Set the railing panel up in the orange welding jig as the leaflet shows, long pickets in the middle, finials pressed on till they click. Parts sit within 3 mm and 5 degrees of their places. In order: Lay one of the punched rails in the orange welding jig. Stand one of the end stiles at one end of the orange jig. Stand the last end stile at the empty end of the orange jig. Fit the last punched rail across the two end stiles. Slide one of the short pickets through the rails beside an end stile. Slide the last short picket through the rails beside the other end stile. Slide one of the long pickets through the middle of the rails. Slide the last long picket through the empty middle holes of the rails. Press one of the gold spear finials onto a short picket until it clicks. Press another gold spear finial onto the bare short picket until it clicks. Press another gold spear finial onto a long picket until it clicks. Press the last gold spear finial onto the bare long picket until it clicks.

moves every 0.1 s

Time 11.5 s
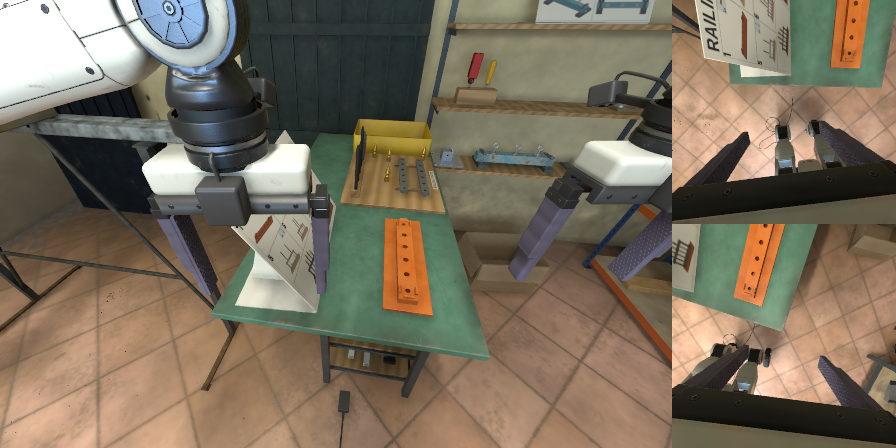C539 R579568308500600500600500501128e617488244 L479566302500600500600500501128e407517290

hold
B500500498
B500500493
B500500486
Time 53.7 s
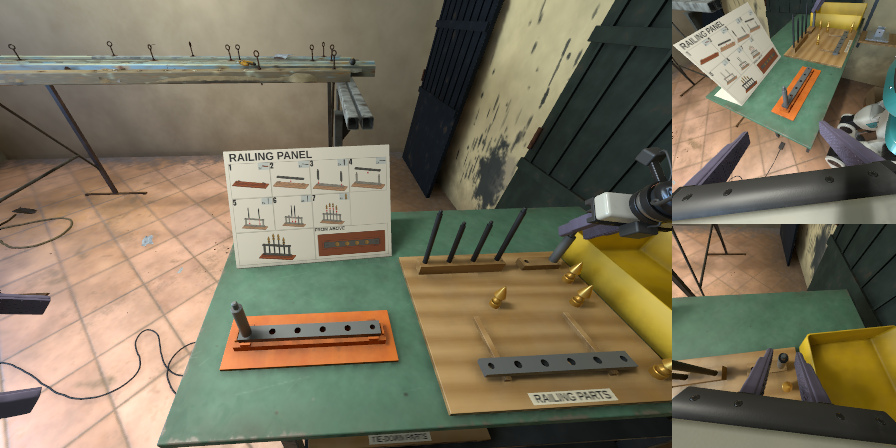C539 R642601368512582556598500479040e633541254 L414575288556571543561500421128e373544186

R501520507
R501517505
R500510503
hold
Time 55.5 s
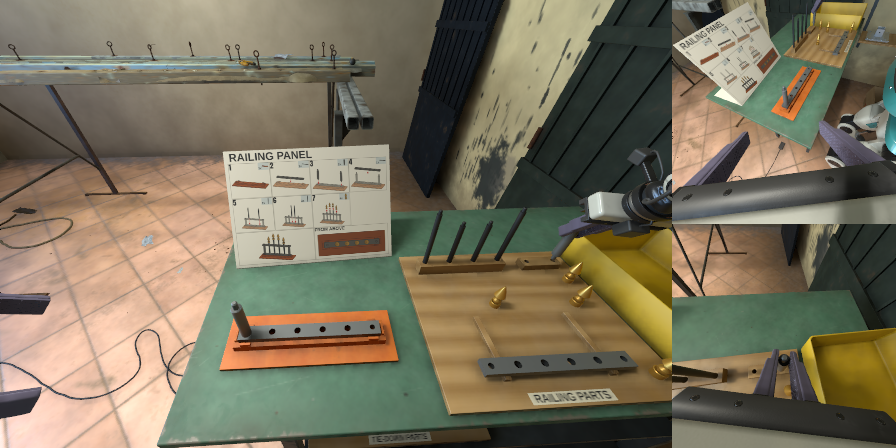C539 R640600369512582556598500480019e632542256 L414575288556571543561500421128e373544186

R471476488500495500500
R459481484500494500500
R454485481500493500500
R452488479500492501500
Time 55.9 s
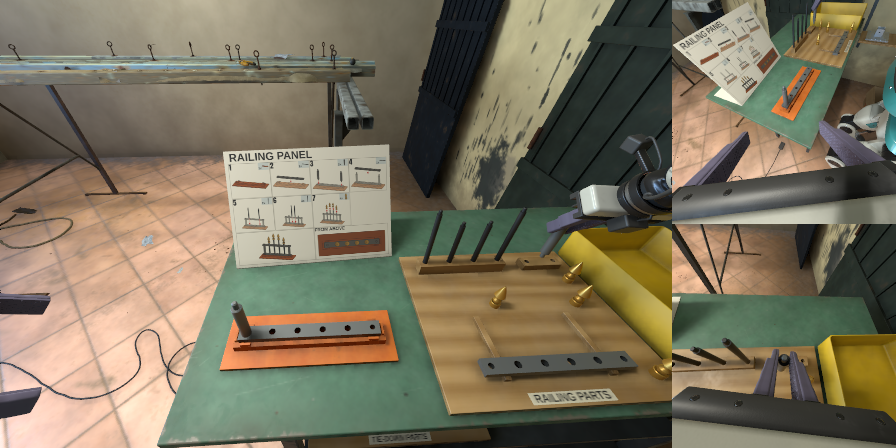C539 R623592361507582557599499489019e634539250 L414575288556571543561500421128e373544186

R452490477500492501500
R452491477500492501500
R452491477500492500500
R451491477500492500500
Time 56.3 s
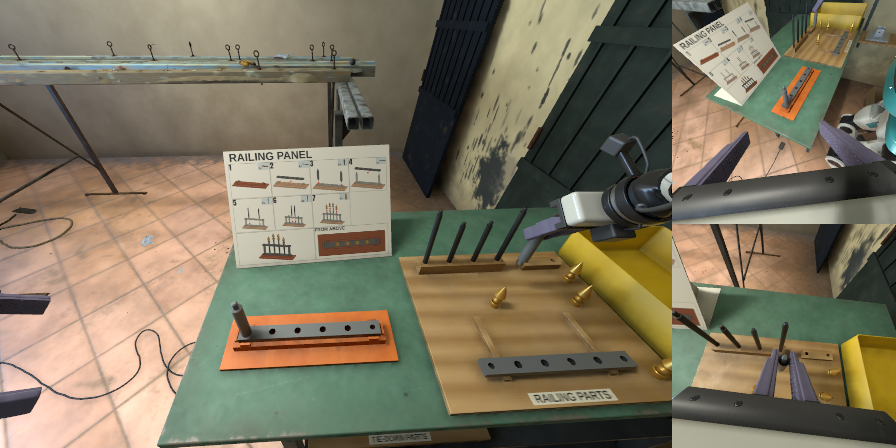C539 R602588351500581558600499501019e636539245 L414575288556571543561500421128e373544186

R452491477499492501500
R452491477499492501500e499495502 Le500500499
R451491477500492500500e498494505
R452491477500492500500
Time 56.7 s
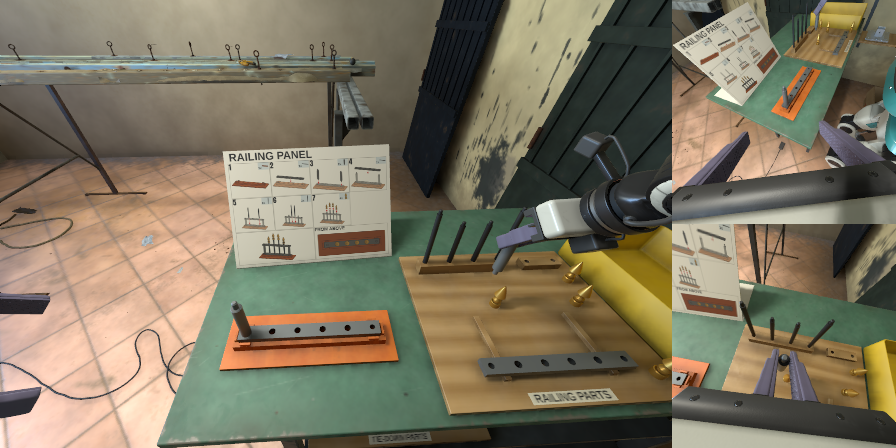C539 R581584341493582557599500512019e635537246 L414575288556571543561500421128e373544186

R452492477500492501500
R452491477500492501500
R452491476500493500500
R452491477499493500500
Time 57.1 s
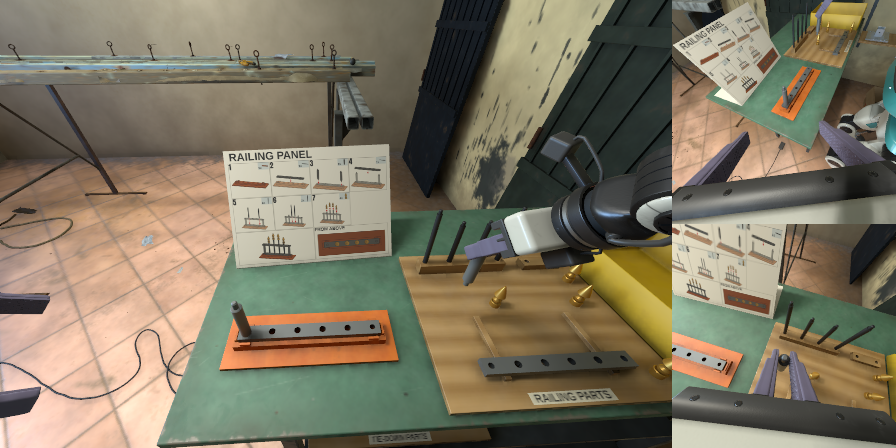C539 R560581331487582556597500523019e633536253 L414575288556571543561500421128e373544186

R452491477499492500500
R452492477500492500500e486491528
R452492478500492501500e481488530
R451494480500492501500
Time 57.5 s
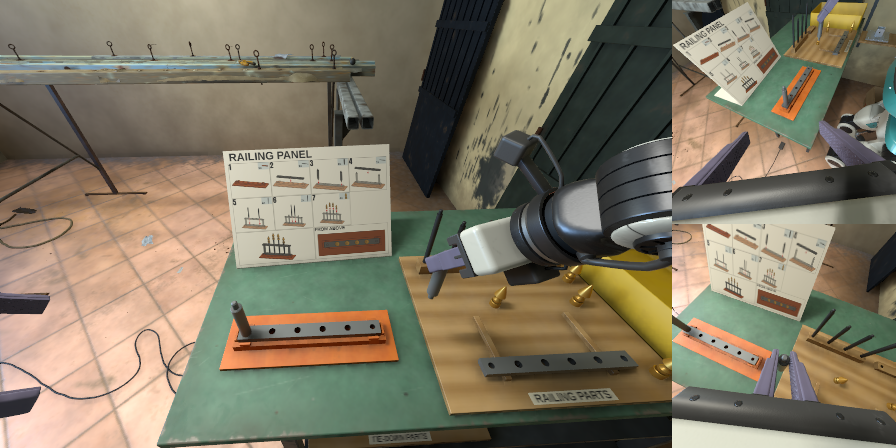C539 R540577322480582554594500534019e626532265 L414575288556571543561500421128e373544186

R450500490500492500500
R451508500500492500500
R459520505500493501500
R471529506500495501500
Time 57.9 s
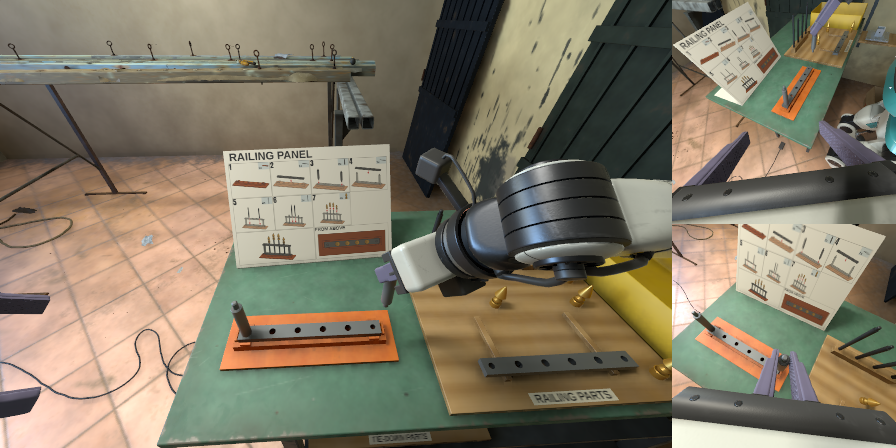C539 R520583321475582552590500544019e613532281 L414575288556571543561500421128e373544186

R485534504
R495535502
R500529500
R501521499
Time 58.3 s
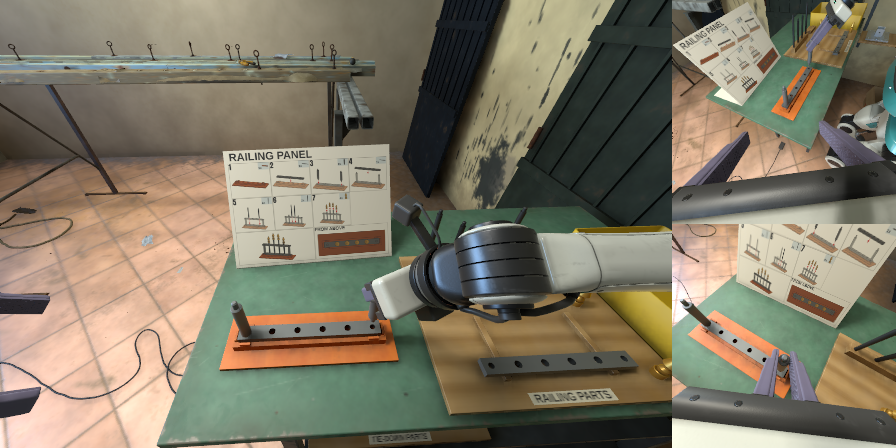C539 R518597322474582551589500545019e610540284 L414575288556571543561500421128e373544186

R501511500
hold
hold
hold
R501501499
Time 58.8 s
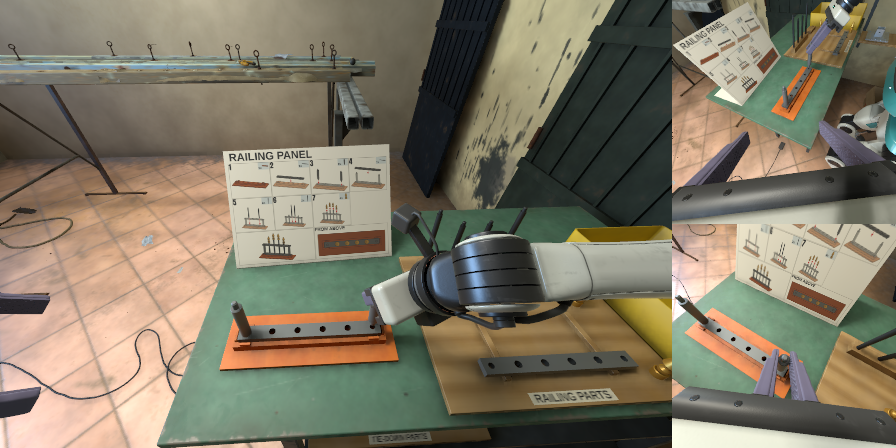C539 R518599322474582551589500545019e610542284 L414575288556571543561500421128e373544186

R501503499
R501505499
R500506500
R500506500
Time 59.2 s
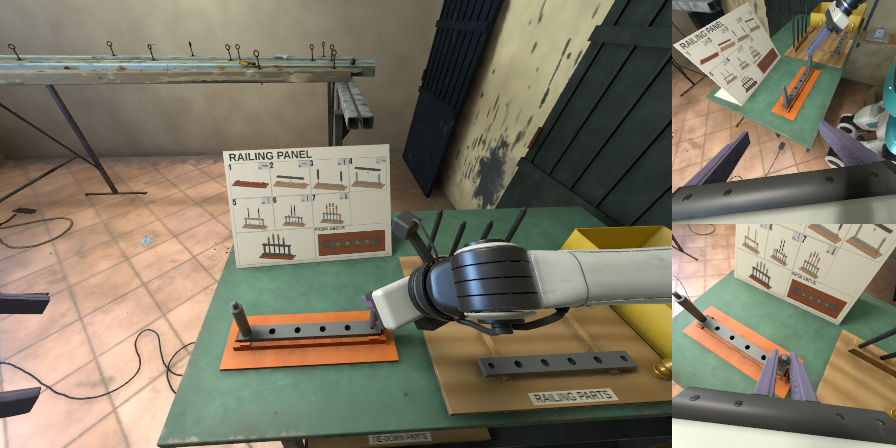C539 R518601322474582551589500545019e611543284 L414575288556571543561500421128e373544186

R500506500
R500506500
R500506500
R500505499
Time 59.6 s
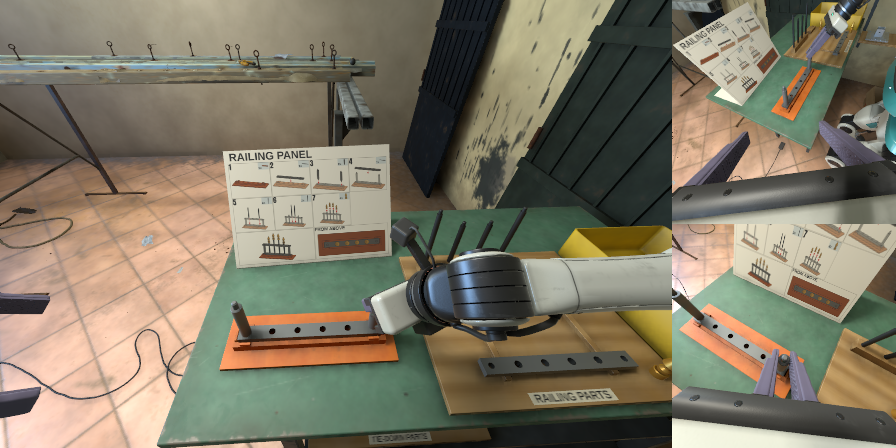C539 R518604322474582551590500545019e611545284 L414575288556571543561500421128e373544186

R500505499
hold
R500501500e501498500
Re501497500
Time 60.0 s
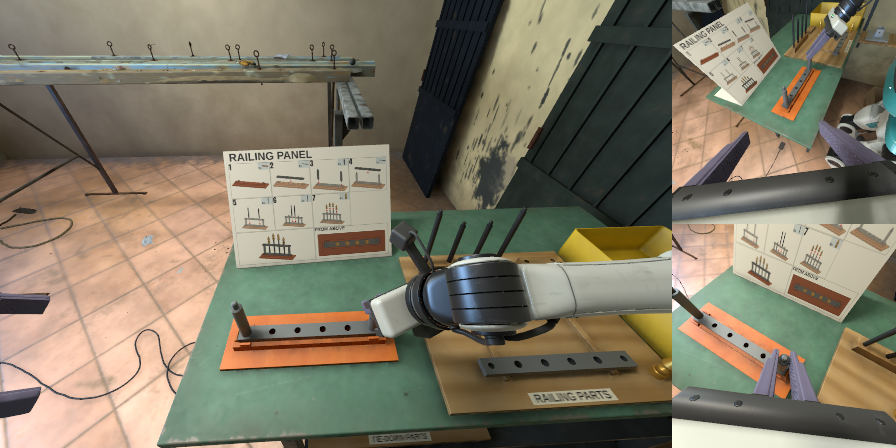C539 R518605322474582551589500545019e611545284 L414575288556571543561500421128e373544186

hold
R500501500500500500517
hold
hold
hold
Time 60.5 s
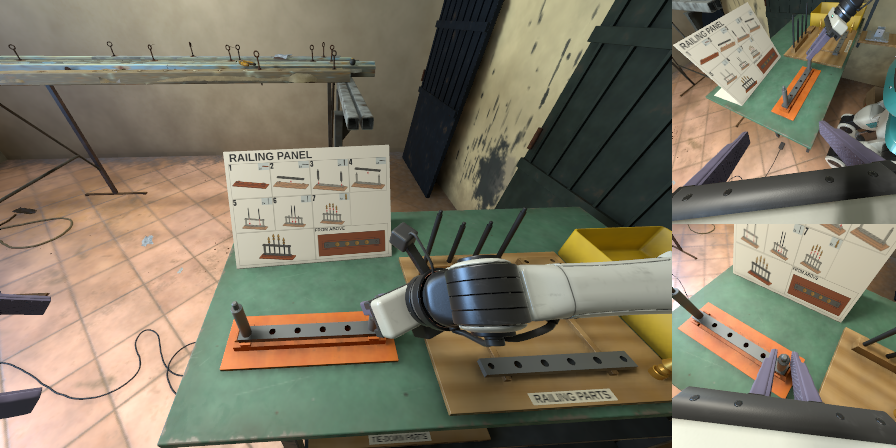C539 R518606322474582551589500545035e611545284 L414575288556571543561500421128e373544186

hold
hold
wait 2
R501491498
R503481494
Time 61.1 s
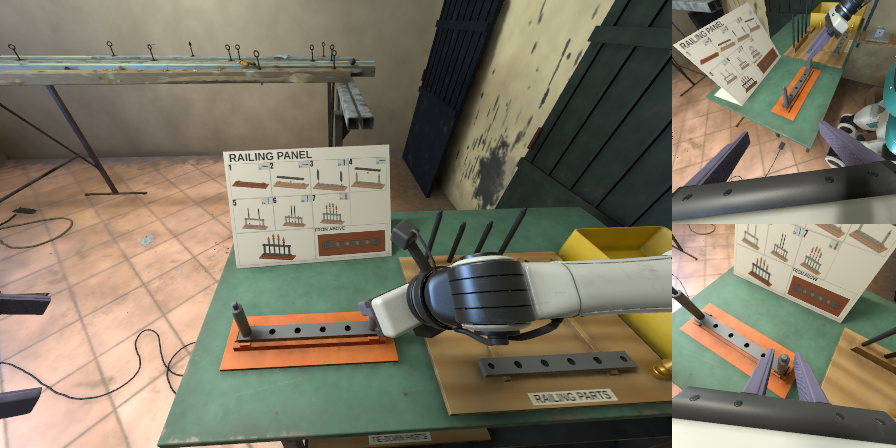C539 R518603321474582552589500545036e611544283 L414575288556571543561500421128e373544185

R507473491
R511471490499502500500
R516480491497508501500
R521492494495514502500
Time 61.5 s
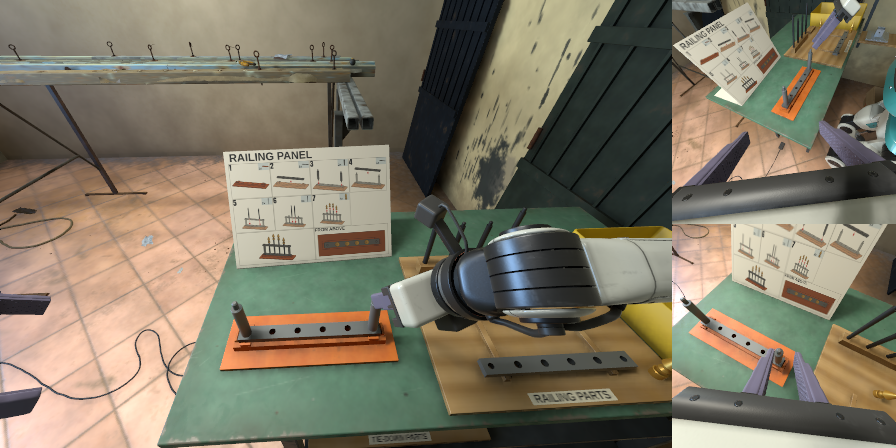C539 R524593317477583551593503537036e614539281 L414575288556571543561500421128e373544186

R525499495495517503500
R528501495494517503512
R528503495494517503500
R527504496494518503500
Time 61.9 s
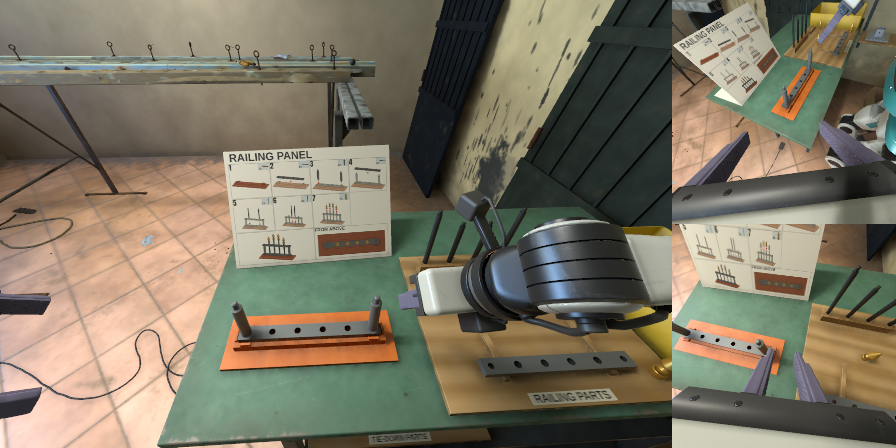C539 R536594315486586549599510512036e620538275 L414575288556571543561500421128e373544186

R527505496494518503500
R527506496494518503500
R527507496494518503500
R527508497494518503500
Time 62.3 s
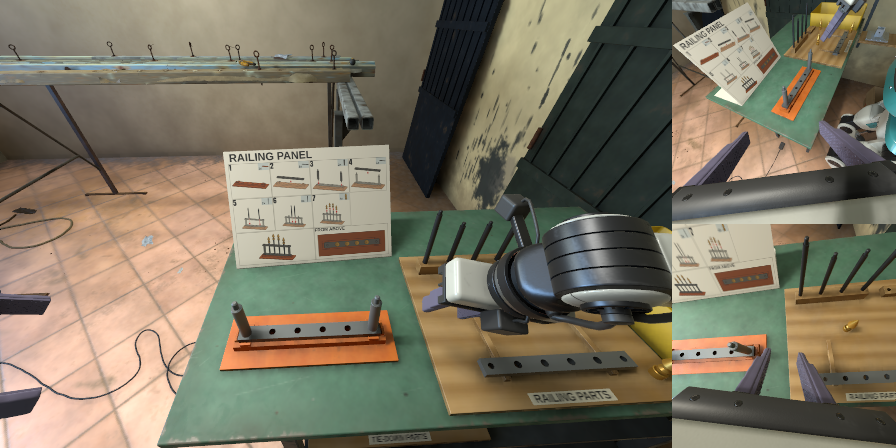C539 R548596314494590544598514484048e624539269 L414575288556571543561500421128e373544186

R526508496495517503500
R526508496495517503500
R526507496494517503500
R526508496494518503500
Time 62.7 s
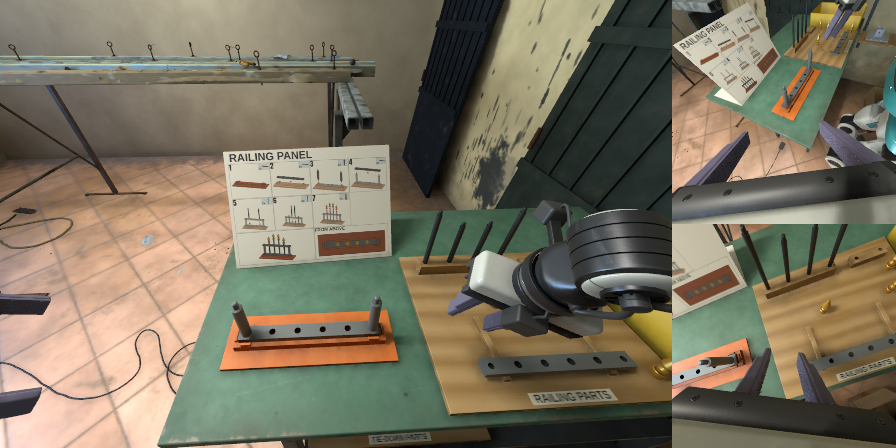C539 R559600312500593537589517458048e629540262 L414575288556571543561500421128e373544186

R526508496494518503500
R526508495494517503500
R526507496494517503500
R526507495494518503500
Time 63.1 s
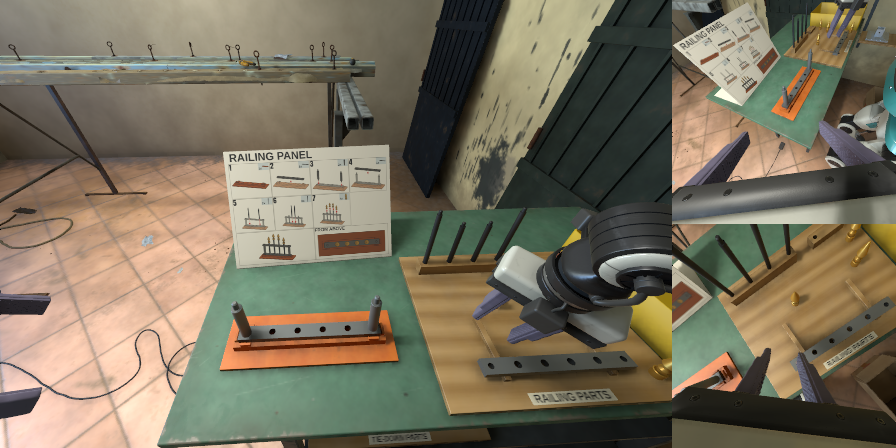C539 R570603310504596527574516434048e632541255 L414575288556571543561500421128e373544186

R525507495495518503500
R525508495495518503500
R525509496494517503500
R525509496494517503500
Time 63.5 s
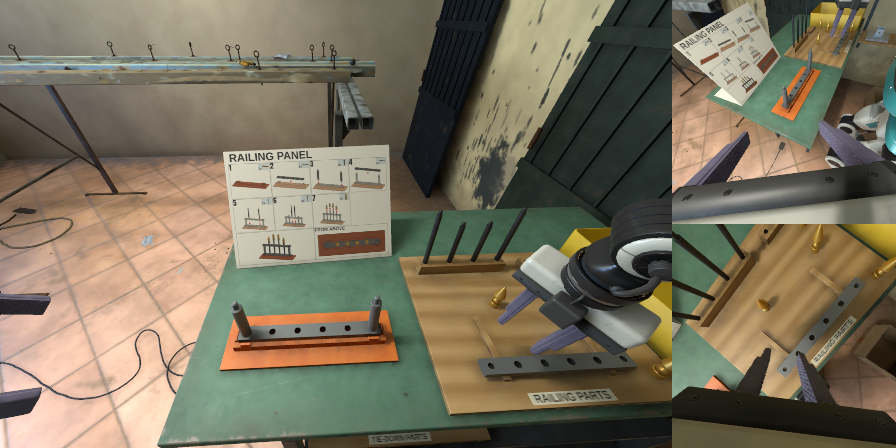C539 R581607308505598518553513416048e635541248 L414575288556571543561500421128e373544186

R524510495494518503500
R524510494495518503500
R525511494494517503500
R526512494494517503500
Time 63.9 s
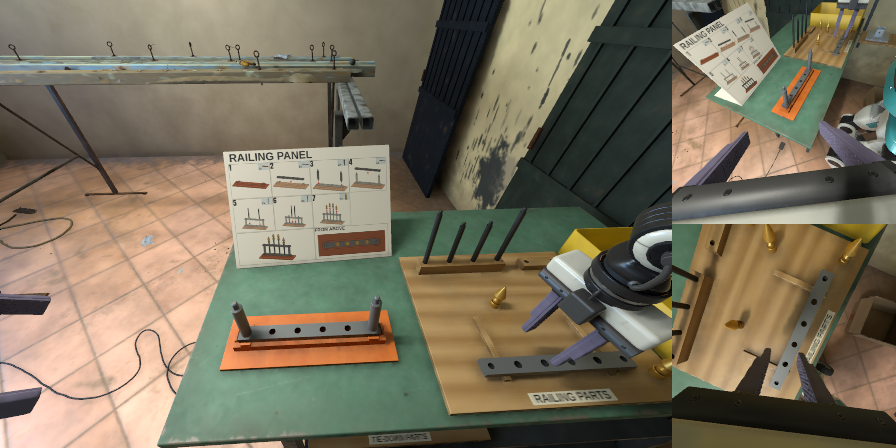C539 R592612305504600508528506404048e637541242 L414575288556571543561500421128e373544186

R526513494495517503500
R524512494495516503500
R518509495496512502500
R512507497498508501500
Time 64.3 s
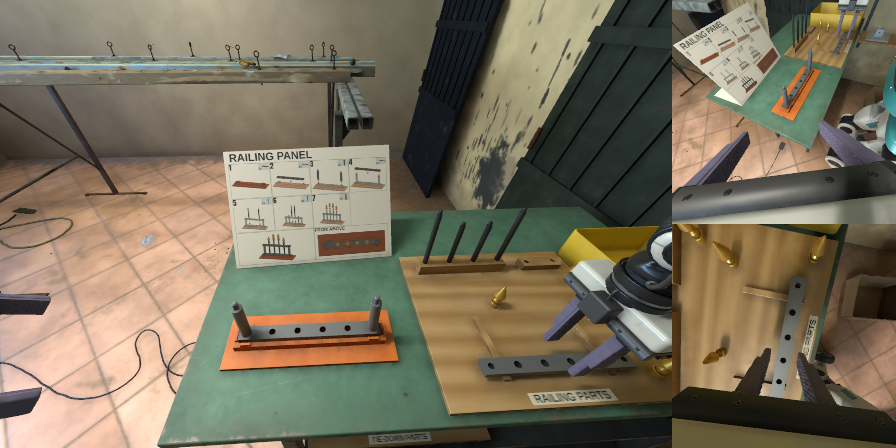C539 R601616303500600501507501400048e637541238 L414575288556571543561500421128e373544186

R506504498499504501500
hold
hold
hold
hold
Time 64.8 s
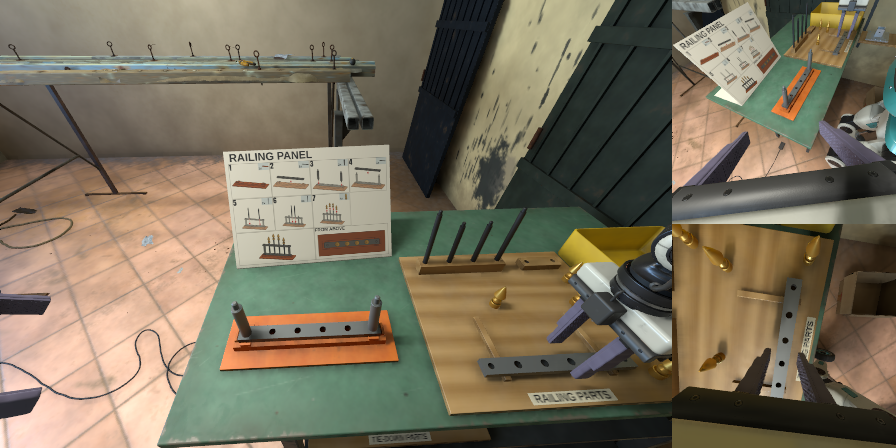C539 R602617303500600500505500400048e638541237 L414575288556571543561500421128e373544186

R499508501
R499515501
R500519500
R500517500
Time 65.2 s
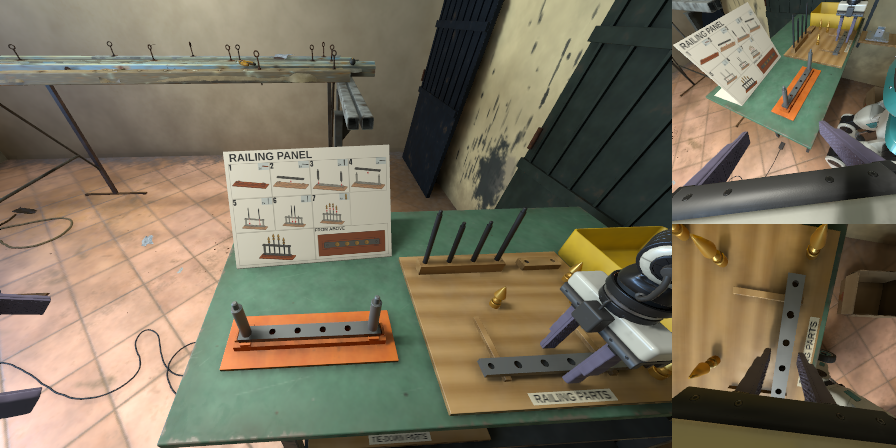C539 R602623303500600500505500400048e637542238 L414575288556571543561500421128e373544186

R500510500
hold
hold
R500500500500500500460
R500500500500500500460
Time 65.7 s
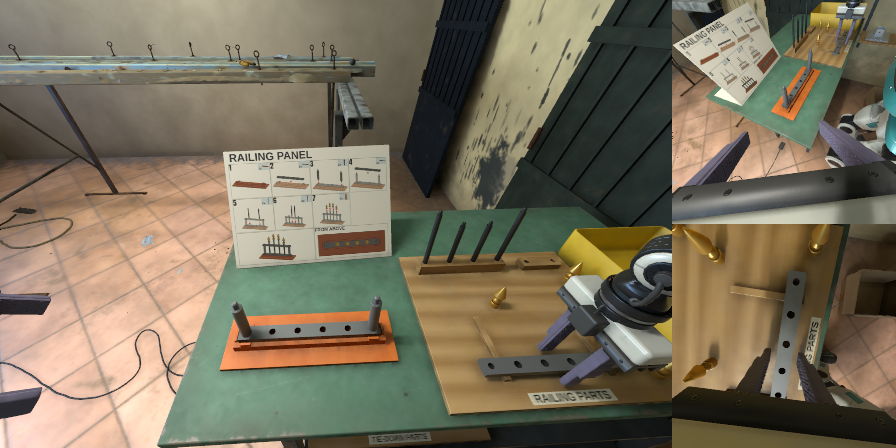C539 R602625303500600500505500400048e637542238 L414575288556571543561500421128e373544186

R500500500500500500460
R500500500500500500462
hold
hold
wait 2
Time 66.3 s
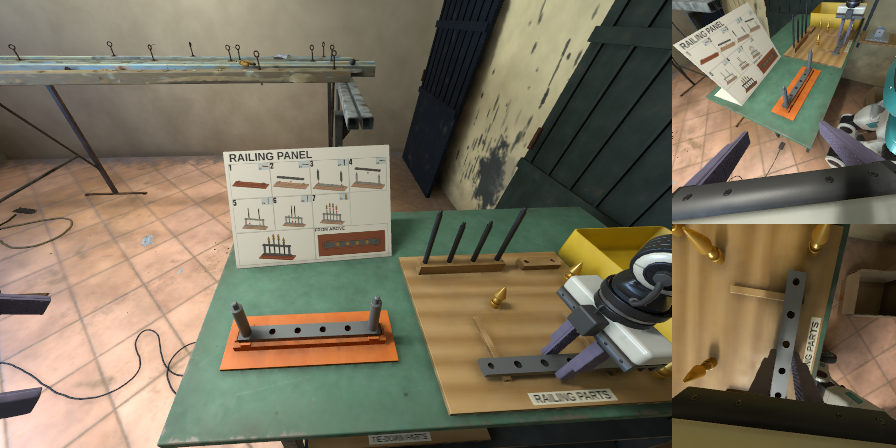C539 R602625303500600500505500400027e637542238 L414575288556571543561500421128e373544186

R499491500
R496482500
R485475503
R472472504e497497517
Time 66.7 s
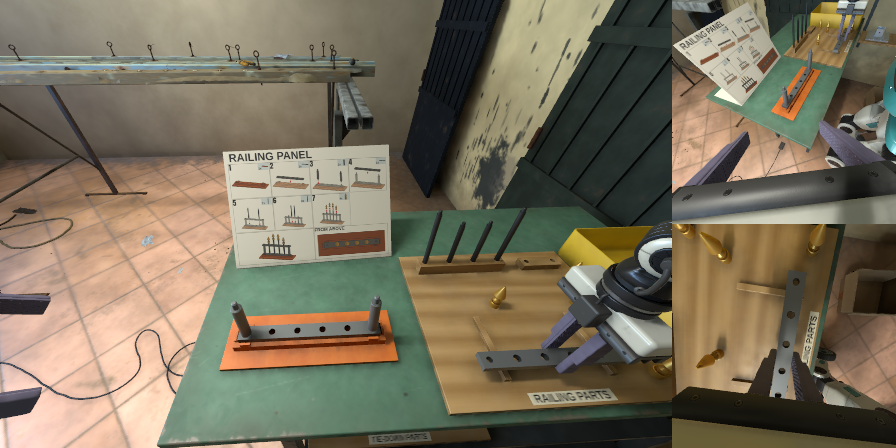C539 R598618303500600500505500400027e637542239 L414575288556571543561500421128e373544186

R460473505e494497526
R454476505e491498532
R450480503e488499536
R449482502e485497538
